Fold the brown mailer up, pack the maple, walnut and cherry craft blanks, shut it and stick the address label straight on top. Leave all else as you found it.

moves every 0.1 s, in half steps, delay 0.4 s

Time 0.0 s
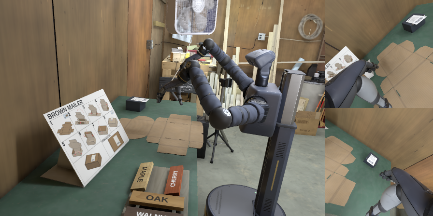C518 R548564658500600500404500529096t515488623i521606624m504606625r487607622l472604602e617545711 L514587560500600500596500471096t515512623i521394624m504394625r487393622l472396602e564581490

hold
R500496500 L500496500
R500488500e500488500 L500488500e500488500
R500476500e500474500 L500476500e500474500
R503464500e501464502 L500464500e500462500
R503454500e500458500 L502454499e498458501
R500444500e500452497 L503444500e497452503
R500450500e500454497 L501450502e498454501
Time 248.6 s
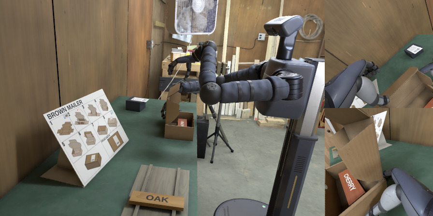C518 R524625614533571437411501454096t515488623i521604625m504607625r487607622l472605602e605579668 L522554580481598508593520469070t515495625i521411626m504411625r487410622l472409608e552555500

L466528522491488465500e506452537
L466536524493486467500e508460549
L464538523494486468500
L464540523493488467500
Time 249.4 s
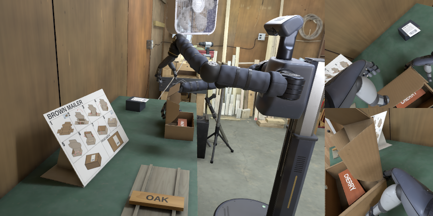C518 R524625614533570437411501454096t515488623i521604625m504607625r487607622l472605602e606579668 L508565588533594495593467485070t515495625i521411626m504411625r487410622l472409608e554537521

hold
R504500502500498500500 L511510501500498500500
R510500505500496500500 L528524499500496500500
R511500504500496500500 L534532497500496500500
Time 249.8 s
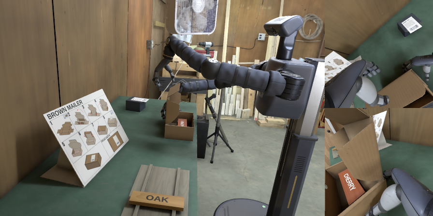C518 R524625614533571437411501454096t515488623i521604625m504607625r487607622l472605602e606579668 L507567589537593495592462488070t515495625i521411626m504411625r487410622l472409608e555535524

L527528495500496500500
R502500499500498500500 L529526496
L539526496500500500500e494518471
L546526495e494510466
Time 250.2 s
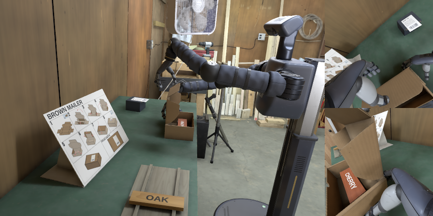C518 R525625615534571438412501452096t515488623i521605624m504607625r487607622l472605602e606579669 L512571589537593496592462490070t515495625i521411626m504411625r487410622l472409608e554540520

L546530495e495506470
L544534496e496516474
L541536496
L539538496501500504500
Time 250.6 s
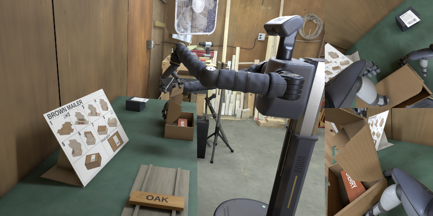C518 R525625615535570438412501452096t515488623i521605624m504607625r487607622l472605602e606579669 L520577588537593496592463490070t515496625i521411626m504411625r487410622l472409608e553543514

L539540496502500514500
L539540496502500524500t500500499
L536542496502500530500
L531544497502500533500
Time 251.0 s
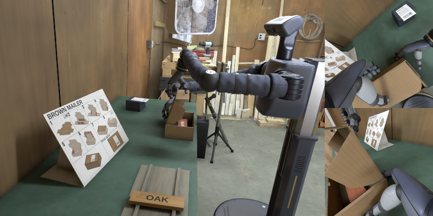C518 R525625615535570438412501452096t515488623i521605625m504607625r487607622l472605602e606579669 L529584587536593497593464490070t515495625i521411626m504411625r487410622l472409608e552548509

R500500500 L527550498502500533500
L517546498504500529500
L507536499503500519500t501499501
L500530500502500514500
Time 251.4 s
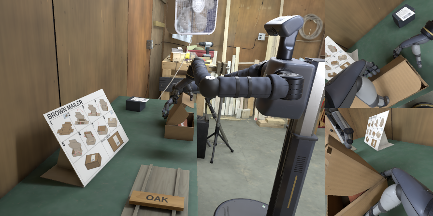C518 R525625615535571438412501452096t515488623i521605625m504607625r487607622l472605602e606579669 L536593586516599498598484490071t515496624i521411626m504411625r487410622l472409608e552553504

L496528501500500513500
L494528500500500513500t501495501
Ri500502499 L497528500500500513500t501494501e501508502
L500528500502498517500t501493501e501508502
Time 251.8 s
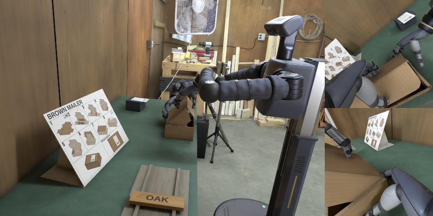C518 R525625615535571438412501452096t515488623i521605625m504607625r487607622l472605602e606579669 L538601586500600500599500489073t514499624i521411626m504411625r487410622l472409608e552557503

L503526500502498524500t501492501
L507528499502500527500t502491501
L509528498504500529500t502491500
Ri501503499 L504520499503500521500t502491500
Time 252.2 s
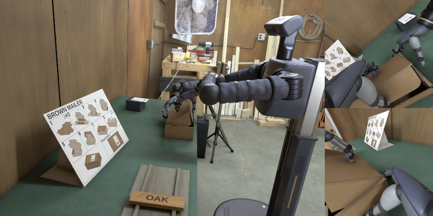C518 R525625615535571438412501452096t515488623i521605624m504607625r487607622l472605602e606579669 L538607586490600501599510490074t515500624i521411626m504411625r487410622l472409608e553559503

L500510500i500501500
L496504501500498503500t501492500
Ri500501500 Li500502500m499502501
Ri500499500
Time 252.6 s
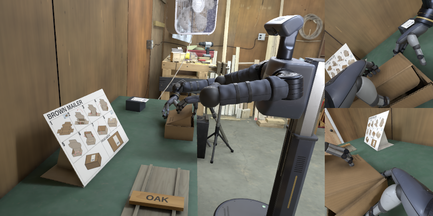C518 R525625615535571438412501452096t515488623i521605624m504607625r487607622l472605602e606579668 L540611586472596504595528489072t515496624i521410626m504410625r487410622l472409608e554563504

Li500503500m500503501
Lt502497501i501500500m500501500r500498500l500498499
L494500500497500490500t502499501i501499500m500499500r500496500l500497499
Ri500499501 L494496500496500477500t502499501i500498500
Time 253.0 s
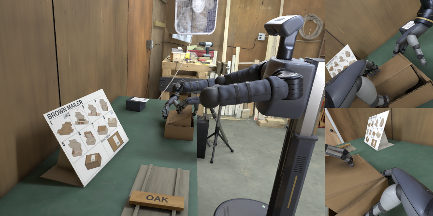C518 R526625615535571438412501452096t515488623i521607624m504607625r487607622l472605602e606579669 L540612586471596504595529490070t515495624i521410625m504409626r487410622l472409608e554563505

L492494499498498470500t502498501m500499500e497488490
L492494499497498469500i500499500
Ri500498500 L494502500497500469500
L499514498495500470500t500499500i500501500r500501500
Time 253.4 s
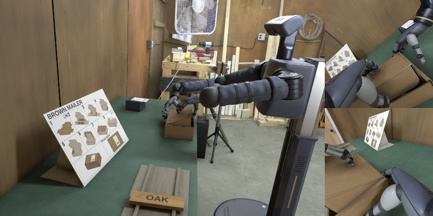C518 R526625615535571438412501452096t515488623i521607624m504607625r487607622l472605602e606579669 L540611586478597503597522489076t515498625i521408625m504407625r487407622l472406607e554563504

L502524499497500469500t499497500i500503500r500506500l500505502
Ri500497501 L500526500497500469500t499493500i500506500m500503500
Ri500498501 L497522500499500477500
Ri500497501 L500518500499500490500t499503499i500497500m500502500r500496500l500496498
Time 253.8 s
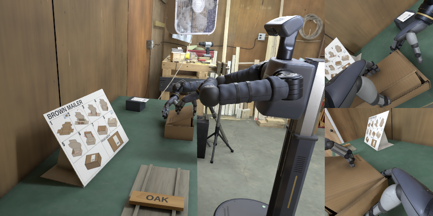C518 R525625615535571438412501452096t515488623i521606624m504607625r487607622l472605602e606579669 L540611586498600500599502489077t517498625i521407625m504406625r487407622l472406607e553562503

Ri500496501 L502518499m500501501
Ri500494502 L502522499i500493500
Ri500493502 Li500493500m500501502
Ri500492502 L499522498t500501500i500492500m501502502
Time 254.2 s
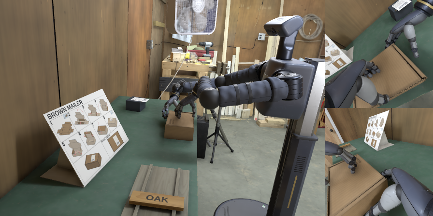C518 R525625615535571438412501452096t515488623i521605624m504607625r487607622l472605602e606579669 L541614586512599499599488489068t516493625i521413625m504407624r487411622l472410609e554564502

Ri500491502 Li500491500
Ri500490503 Li500490499m501502502
Ri501488503 Li500489499
L499524498i500488498
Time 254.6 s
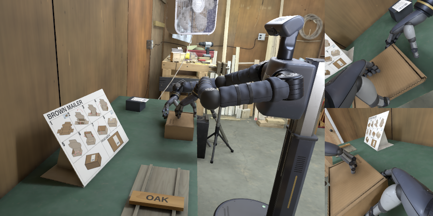C518 R525624615534571438412501452096t515488623i520604624m504607625r487607622l472605602e606579669 L541614586510599500599490489075t515499624i521412626m503406624r487407622l473409608e554564502

R500502503t500502501i501489503m500497500r500497500l500498501 L499522498t500496500i500495499m501504501r500502500l500503501
R503486521504504505500t500510501i501497501m500489500r500489500l500492504 L500510497t500488501i500508500m501511501r500510500l500511501
R504466547508510509500t500512501i501499500m500488500r500488500l500492505 L502494499t500487500i500512500m500513501r500511500l500511500
R499450564513516515500t500513501i500501500m500488500r500489500 L499468496498506491500t500488500i500512500m500512500r500512500l500508499e496478495
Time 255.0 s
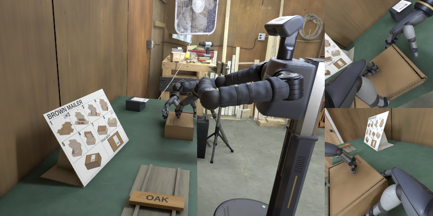C518 R525624615534571438412501452096t515488623i520602625m504607625r487607622l472605602e606579669 L541614586510600500599490489076t515499624i521409626m504407625r487407622l473409608e554564502

R495442565514520519500m500488500r500489500l500492504 L495440491499512496500t500491500i500511500m500512500r500512500l499508499e493460482
R488450550515522521500t500504499i500501500m500488500r500489500l500485503 L488444484502522499500t500491500i500512500m500512500r500512500
R479462534518524521500t500503498i500501500m500488500r500489500l500482502 L485468476503532500500t500491500i500512500m500512500r500511500l500505500
R472472519518524521500t500508499i500502499m500488500r500488500l500487500 L481484474503538503500t500492500i500506500m500506500r500506500l500505500
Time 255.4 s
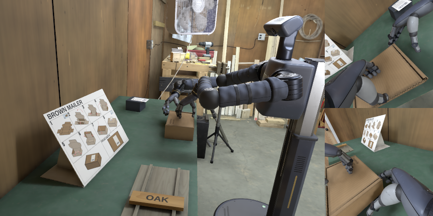C518 R525619623525576440409498459083t515499625i521601626m504594625r487595622l472597606e612575675 L541612586513599499598487488053t515487624i521418625m504419626r487418622l473421609e553562502

R468476512517522523500t500510500m500488500r500488500l500489500 L479490473503538503500t500497500i500505500m500503500
R468478509517522523500t500511500m500488500r500488500l500494500e505474512 L482492476503538500500t500500499i500501500
R468478509517524523500t500511500m500495500r500494500l500494500 L482492476503538500500t500495498i500505499m500503499
R467480507515524521500t500510500m500496500r500495500 L481492474503538503500t500499500i500501500m500501500
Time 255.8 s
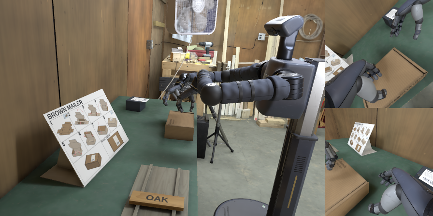C518 R520610632503585448404487474069t515507624i521602626m504579625r487581622l472578609e619569682 L538603581512599497594488467030t515476625i521431625m504432625r487432622l472428609e553557493

R468480506515524521500t500510500 L482492473503536503500t500494499i500503499m500501499
R467482505518522521500t500503499i500499500m500497499r500510500l500511500 L483494475504536502500t501491498i500504499m500502499
R467482507518522521500t500499500i500503499m500499500r500503500l500502500 L483494475504538502500t500501500i500499500m500499500e512492458
R468484509517524523500t500502500i500496499r500498500l501498500 L482492473503538503500
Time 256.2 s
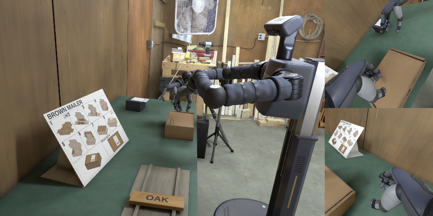C518 R512605635480590461404474488050t515520624i521599626m504569625r487570622l472571609e619564684 L534601576509599496580490441023t515473623i521434625m504434625r487432622l472431609e555557483

R469486513517524523500i500496498r500494499l501495500 L481492474503538503500t499506502
R473492518517524523500i500493499r500495500l500496500 L482494476501538502500
R474496522517524523500i501492499r500498500 L483492475501538502500
R477502528520524523500i501488500l500499500 L482492473503538503500
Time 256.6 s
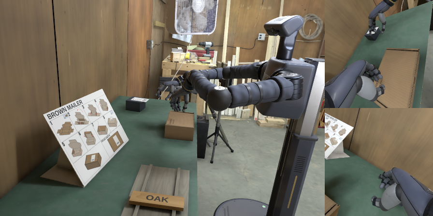C518 R504601637461589477408460500045t515523624i521598627m504567625r487572622l472573609e618566682 L530600570506600496561493421022t515471623i521434625m504434625r487432622l472431609e557555474

R479506534520524523500i500489500 L482494473504538502500
R484516540517524523500i500488500 L483494475503538500500
R488522544517524523500i500488500 L483492475501538502500
R492528552518524521500e510550475 L482492476503538503500
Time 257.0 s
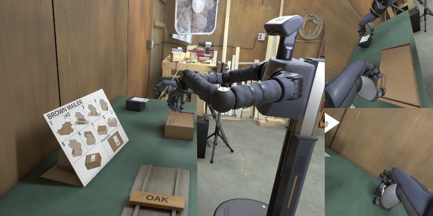C518 R498600642444583496417445509035t515526624i521586625m504567625r487568622l472570609e617575678 L526598565503600496536495407025t515474624i521433625m504433625r487432622l472431609e559556469

R494532555520524523500t501513497i500496499m500497499e509548474 L482494476503538503500
R496532556518524524500t499500500i500499500m499500500e508548469 L488496484501526502500
R496532554515522521500t500498500i500497500
R497522537512514514500
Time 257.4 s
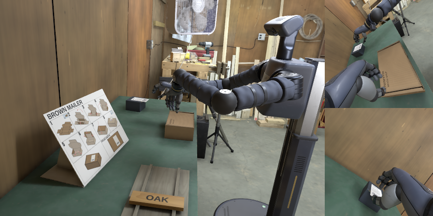C518 R495604653433572517429431515028t515526624i521571625m504567625r487568622l473570609e619586673 L522597560501600498509497400025t515474624i521433625m504433625r487432622l472431609e559557468

Rm500501500
hold
hold
hold
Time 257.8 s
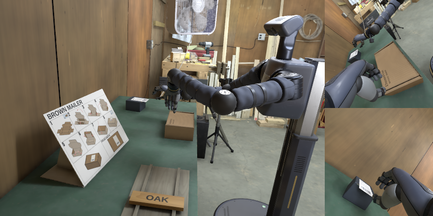C518 R494610664428560534442420516025t515528624i521568625m504567625r487568622l473570609e620595667 L520596558500600498497498400025t515474624i521433625m504433625r487432622l472431609e559557469

R500500500
R494508502500502503500r500497500l500497500
R477526507502502509500t500507499i500496500m500498500
R461542510505500515500t500500501i500499500m501500500r500498500
R451544511503500513500t500508498i500496499m500498499 L499500498
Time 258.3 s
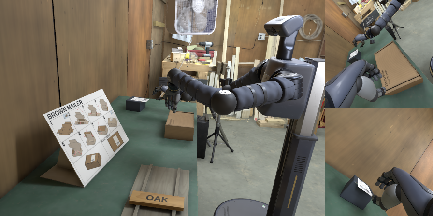C518 R494610664427559535442420516026t515527624i521567625m504567625r487568622l473570609e620595667 L520596558500600498498498400025t515474624i521433625m504433625r487432622l472431609e559557469

R452534512503500510500t500499501i500499500m500499500
R461516510t500504499i500498500
R470504508t501507498i500496499m500498500
R472498508t500498500i500501500m500499500
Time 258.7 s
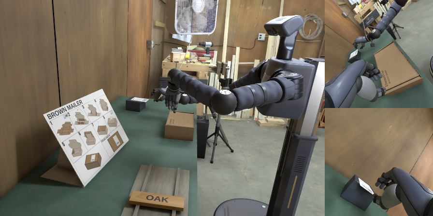C518 R488616666424553537448416515022t515529624i521565625m504567625r487565622l472567609e614599659 L520596558500600498498498400025t515474624i521433625m504433625r487432622l472431609e559557469

R477498507
hold
hold
hold
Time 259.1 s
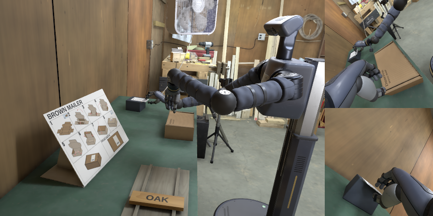C518 R479619668422550537451414514013t516535623i521562624m504565625r487565622l472567609e605596653 L520596557500600498498498400025t515474624i521433625m504433625r487432622l472431609e559557469

R501500502
hold
hold
hold
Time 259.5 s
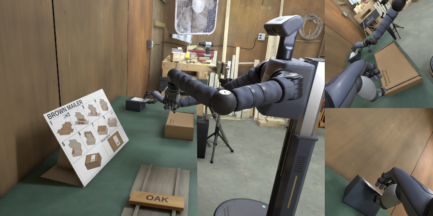C518 R477619668422550537451414514020t515530624i521565625m504565625r487565622l472567609e604596652 L520596557500600498498498400025t515474624i521433625m504433625r487432622l472431609e559557469

hold
hold
R502498499
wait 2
Rt500501500i500499500m500498500r500497500l500497500
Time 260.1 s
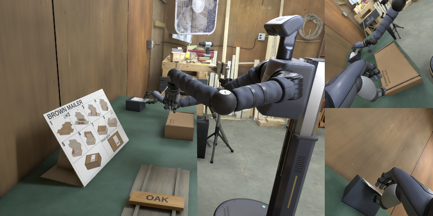C518 R477619669422550537451414514020t515530624i521565625m504565625r487565622l472567609e604596652 L520596557500600498498498400025t515474624i521433625m504433625r487432622l472431609e559557469

Rt500503500i500496500m500496500r500494500l500495500
Rl500495500
R500498500t500503500i500496500m500496500r500494500l500495500
R500496500t500503500i500496500m500496500r500494500l500495500
R500496500i500496500m500496500r500494500l500495500
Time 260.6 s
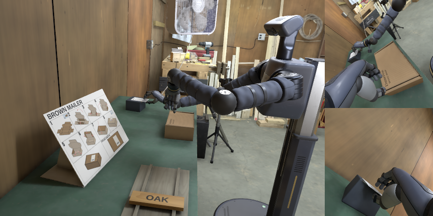C518 R477619668422550538451414514018t515530624i521563625m504563625r487563622l472565609e604596652 L520596557500600498498498400025t515474624i521433625m504433625r487432622l472431609e559557469

R500496500t500503500i500496500m500496500r500494500l500494500
R500496500t500503500i500496500m500496500l500495500
R500496500t500503500i500496500m500496500
R500496500t500503500i500495500m500495500
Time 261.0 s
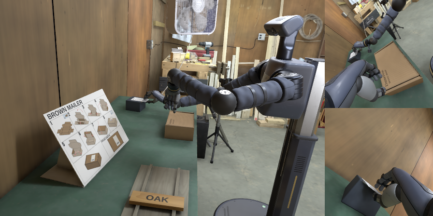C518 R477618668422550538451414514008t515534624i521558625m504557625r487554622l472558609e604596652 L520596557500600498498498400025t515474624i521433625m504433625r487432622l472431609e559557469

Rt500503500i500496500
R500498500t499504500
Rt500503499m500499499r500496500l500495500
Rt501511496i499494497m500498498
